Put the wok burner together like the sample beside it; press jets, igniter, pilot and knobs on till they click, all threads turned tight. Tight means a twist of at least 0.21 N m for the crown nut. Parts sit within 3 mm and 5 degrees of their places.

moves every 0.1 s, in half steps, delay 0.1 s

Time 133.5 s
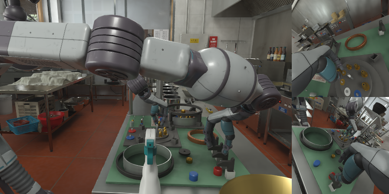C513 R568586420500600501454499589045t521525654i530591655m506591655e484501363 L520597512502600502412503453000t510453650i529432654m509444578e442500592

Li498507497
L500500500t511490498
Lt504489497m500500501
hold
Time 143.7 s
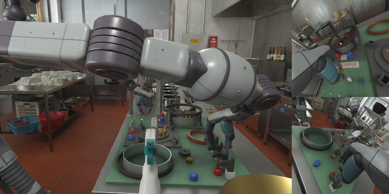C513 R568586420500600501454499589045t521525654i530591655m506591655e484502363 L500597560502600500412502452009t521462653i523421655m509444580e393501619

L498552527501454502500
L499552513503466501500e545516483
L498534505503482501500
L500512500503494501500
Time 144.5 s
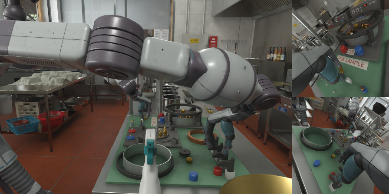C513 R568586420500600501454499589045t521525654i530591655m506591655e484501363 L500608565502600502432502427010t521463653i523421655m509445580e403505616

L499510498m500500504
L499512498
L499510498
L500512500
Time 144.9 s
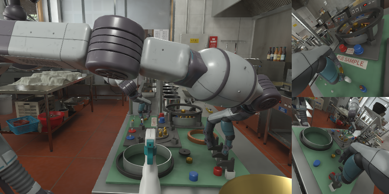C513 R568586420500600501454499589045t521525654i530591655m506591655e484501363 L500610565502600502432502427010t521463653i523421655m509445584e403506616

L500512500
L500510500
L500500500
hold
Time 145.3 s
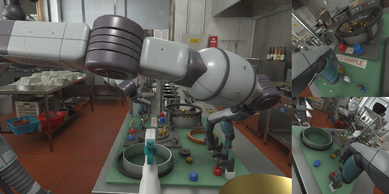C513 R567586420500600501454499589045t521525654i530591655m506591655e484501363 L500611565501600502432502427009t520462653i523420655m509445584e404506615

L501500502
hold
hold
hold
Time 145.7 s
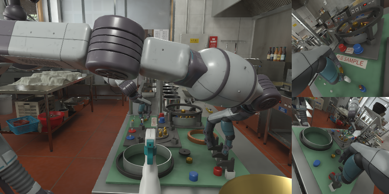C513 R568586420500600501454499589045t521525654i530591655m506591655e484501363 L500610565501600502432502427010t520463653i523421655m509445584e403507615

L500502500t501498500i500502500
Lt501500500i500501500
Lt500501500i500499500
hold
L500500500t500502500i500499500
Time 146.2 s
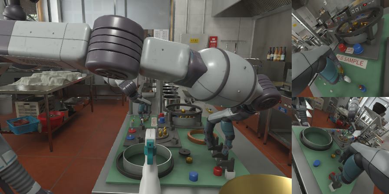C513 R568586420500600501454499589045t521525654i530591655m506591655e484501363 L500610565501600502432502427010t521463653i523419655m509445584e403507615

Lt500503500i500499500
L501494502t500507500i499495499
L501486502t501509500i499494499m500501504
L500474500t501506500i499495500m500501506
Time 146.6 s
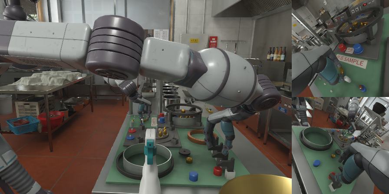C513 R568586420500600501454499589045t521525654i530591655m506591655e484501363 L500610565501600502432502427014t520466653i523418655m509445584e403506615

L499468498m500500506
L500474500m500501504
L501484502m499500503
L500492500
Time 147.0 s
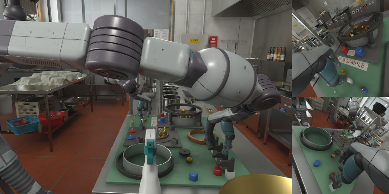C513 R568586420500600501454499589045t521525654i530591655m506591655e484501363 L500605565502600502432502427022t521472653i522412655m509446591e401505616

L502496499t500499500
hold
hold
L500494500505514507500i500502500
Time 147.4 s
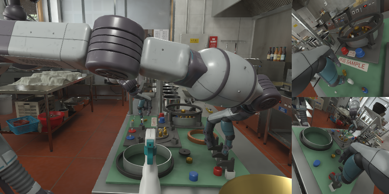C513 R568586420500600501454499589045t521525654i530591655m506591655e484501363 L500603565501600502432502427022t521471653i522412655m508446592e401505616

L501488497512528512500t500496500i501505500
L503488497517538515500t500498500i500504500e509484496
L502492495522544517500t500500501i500502500e512482497
L502494495526548515500t500498500i500502500e508486499
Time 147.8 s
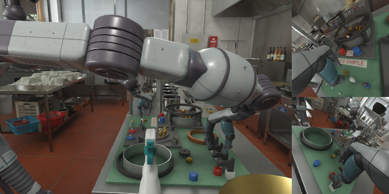C513 R568586420500600501454499589045t521525654i530591655m506591655e484501363 L500602565495599510420502440017t521469653i523416655m508446592e402503616

L501496493525548513500i500504499
L501494493526548511500t500498500i500501500
L501498491528548510500t500499500
L501502491528548506500e504494498
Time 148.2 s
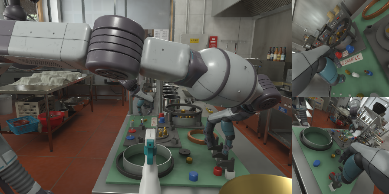C513 R568586420500600501454499589045t521525654i530591655m506591655e484501363 L500600565492595531404501472015t521467653i523418654m508446592e403501616

L500504494529548503500e500494500
L498506494529546501500
L496508495528546499500
L494508496528548495500
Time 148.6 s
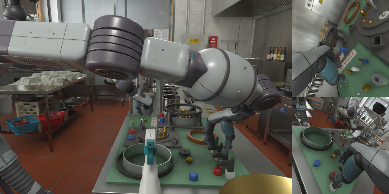C513 R568586420500600501454499589045t521525654i530591655m506591655e484502363 L501601564504586552400500508015t521467653i523417655m508446592e404500616

L492510497527548493500
L493512499526548489500e454518515
L494512500525548487500
L492516501521540487500
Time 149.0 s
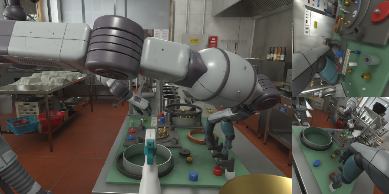C513 R568586420500600501454499589045t521525654i530591655m506591655e484501363 L501602564529573562409500542015t521467653i523417655m508446592e397503618

L494518502515532489500
L498512501508518494500
hold
hold
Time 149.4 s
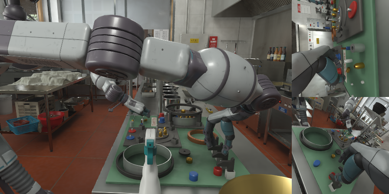C513 R568586421500600501454499589045t521525654i530591655m506591655e484501363 L500604564548562562421499562015t521467653i523417655m508446592e391505619

L500502500500500500500
hold
hold
hold
L500504500
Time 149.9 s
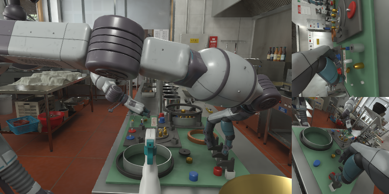C513 R568586420500600501454499589045t521525654i530591655m506591655e484501363 L500604564548562562422499562015t521467653i523417655m508446592e391505619

L498508501
L498512501
L500512500
L500512500499498498500
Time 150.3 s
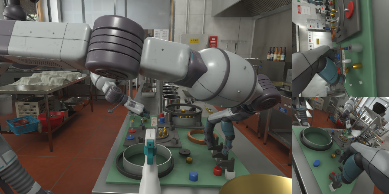C513 R568586420500600501454499589045t521525654i530591655m506591655e484501363 L500606564548562562422499562015t521467653i523417655m508446592e391506619

L498512501
L498512501
L500510500
L500510500
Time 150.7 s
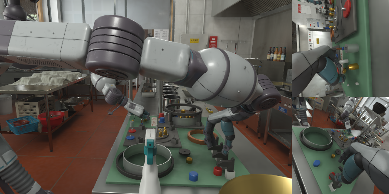C513 R568586420500600501454499589045t521525654i530591655m506591655e484501363 L500609564548562562421500561015t521467653i523417655m508446592e393507619

L500512500
L500512500
L500512500
L500508500
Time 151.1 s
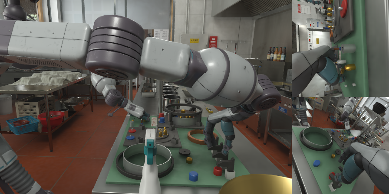C513 R568586420500600501454499589045t521525654i530591655m506591655e484501363 L500611564548562562421500561015t521467653i523417655m508446592e394508618

hold
L500500500
hold
hold
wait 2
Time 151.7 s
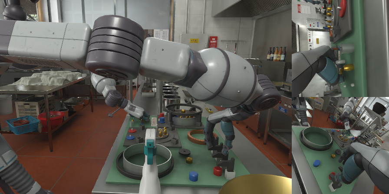C513 R568586420500600501454499589045t521525654i530591655m506591655e484501363 L500612564548562562421500561015t521467653i523417655m508446592e394508618

hold
Lt500497500i500504500
Lt500495500i501505500
Li501506500
Lt500496500i501507500
Lt500496500i501507500
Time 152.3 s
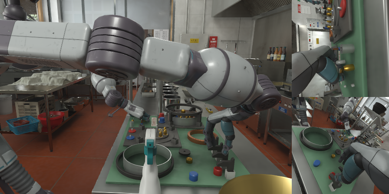C513 R568586420500600501454499589045t521525654i530591655m506591655e484501363 L500611564548562562421500561009t521463653i523420655m508446592e394508618

Lt500496500i501508499
Lt500496500i501509499
Lt500496500i501508499
Lt500500499i501503499
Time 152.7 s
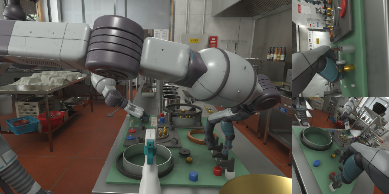C513 R568586420500600501454499589045t521525654i530591655m506591655e484501363 L500611564549562562421501561003t522459653i524425656m508446592e394508618

Lt500496499i501506498m500500499
Lt500494498i501508497m501500496
hold
Lm500500496
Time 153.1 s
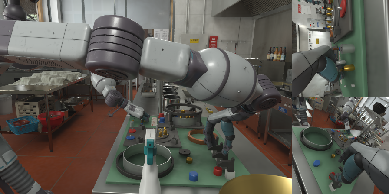C513 R568586420500600501454499589045t521525654i530591655m506591655e484501363 L500611564549562562421501561002t521458653i524426655m509446590e394508618

Lm500500496
Lm500500496
Lm500500496
hold
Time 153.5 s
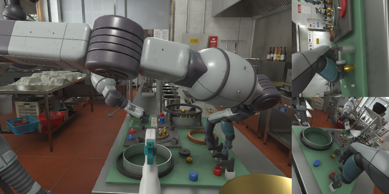C513 R568586420500600501454499589045t521525654i530591655m506591655e484501363 L500611564549562562421501561001t521458653i524426655m509446585e394508618

Lt501495499m500500497
hold
Lm500499497
hold
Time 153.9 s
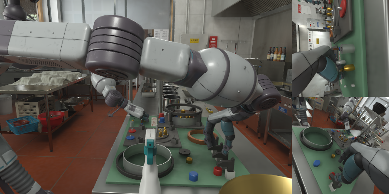C513 R568586420500600501454499589045t521525654i530591655m506591655e484501363 L500611564549562562421501561001t522458653i524426655m509446582e394508618

hold
hold
L498494501
L498474501
L504452498499500503500t501495499i501506499
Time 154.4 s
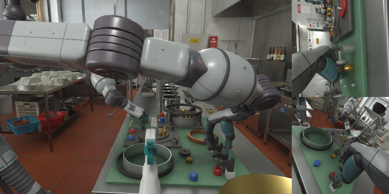C513 R568586420500600501454499589045t521525654i530591655m506591655e484501363 L500611564548562562421500561002t522458653i524427655m509445581e393508618

L516440480493496505500t500497499i500504499m500500502
L531436459487494510500m500501503
L553452430480490515500i501504499m500501504e572474481
L571474410475488519500e610478463
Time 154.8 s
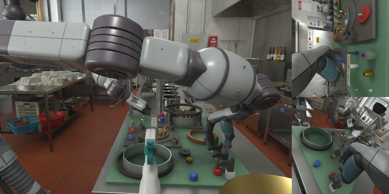C513 R567586421500600501454499589045t521525654i530591655m506591655e484501363 L504598558543568559419501559002t522459653i524427655m509445583e393504619

L580488400470486521500e623482451
L580494400466484523500t500495499i500505499e613486449
L579494402462482522500e603488446
L577494403459482521500t501494499i501506498m500500499e591492447
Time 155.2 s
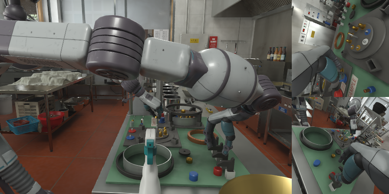C513 R568586420500600501454499589045t521525654i530591655m506591655e484501363 L520597536525585545413499550002t522459653i524427656m509446585e417500610

L577494403456482520500t501493499i501508498m500499498e582496447
L578498405454482519500t501493498m500499497e572504449
L578498407453480517500i501507498e567510446
L576498408453480517500e560518447
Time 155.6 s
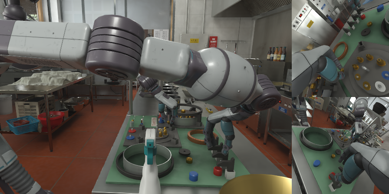C513 R568586420500600501454499589045t521525654i530591655m506591655e484501363 L535596515506598518407499537002t522458653i524427656m509445582e435499598

L574498407454482515500e556526447
L574502407454482510500e553534445
L574504407458484509500e550538443
L573506409462484507500e548542439
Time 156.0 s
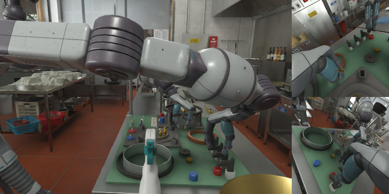C513 R568586420500600501454499589045t521525654i530591655m506591655e484501363 L551596493495599485403498524002t522458653i524428655m509445582e448504585

L569522415467486505500e543550437
L558540426473488503500e537556439
L538550452480492500500e521552457
L518552480488494498500e508542477
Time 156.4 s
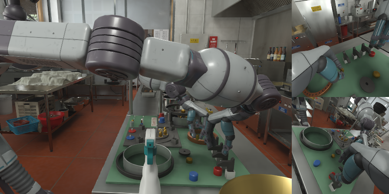C513 R568586420500600501454499589045t521525654i530591655m506591655e484501363 L564601474492593463401498515002t522458653i524428655m509445582e458513571

L504534498
L497514503t501494499i501506499m500500499
Lt501496499i501504499m500500501
Lt501495499m500501502
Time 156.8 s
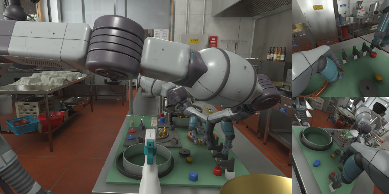C513 R568586421500600501454499589045t521525654i530591655m506591655e484501363 L566606473494591460401499513002t522458653i524427656m509445581e460519568

Lm500501503
hold
L501502502
hold
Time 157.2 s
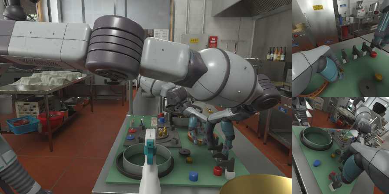C513 R568586420500600501454499589045t521525654i530591655m506591655e484501363 L566607472494591460401499513002t522458653i524427656m509446584e459519568

hold
hold
L503502501498500501500
L503506503496500500500
L502510504496500500500
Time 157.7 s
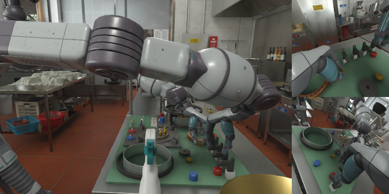C513 R568586420500600501454499589045t521525654i530591655m506591655e484501363 L566607473494591459401499513002t522458653i524427656m509446584e459519568

L502512504
L501510502
L500512500
L500512500
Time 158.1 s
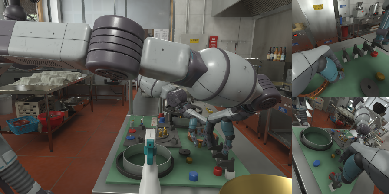C513 R568586421500600501454499589045t521525654i530591655m506591655e484501363 L566609473494590458401500514002t522458653i524427656m509446584e459521568

L500510500
L500506500
L500500500
hold
